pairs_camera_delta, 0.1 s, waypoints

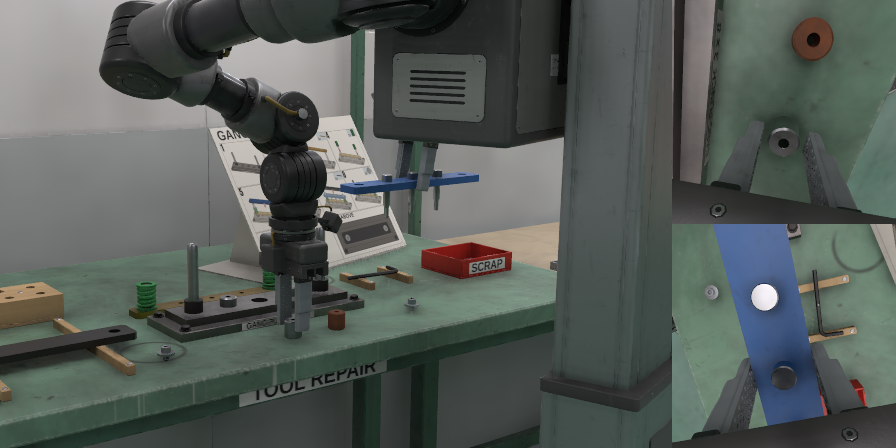R 130 -72 1691, -15 99 8, -60 -16 79, 46. L -62 138 1436, -1 98 19, 59 15 -79, 36. Base. Camera 1293, 1 -98 -19

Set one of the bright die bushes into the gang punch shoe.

R: position x=+0 y=-4 z=-2 rotation rx=+0.2 ry=+0.1 rz=-0.1 grip=-10 | L: position x=+0 y=-1 z=-1 rotation rx=+0.2 ry=-0.1 rz=+0.0 grip=-36 | base forward=+0 left=+0 turn_left=+0.0
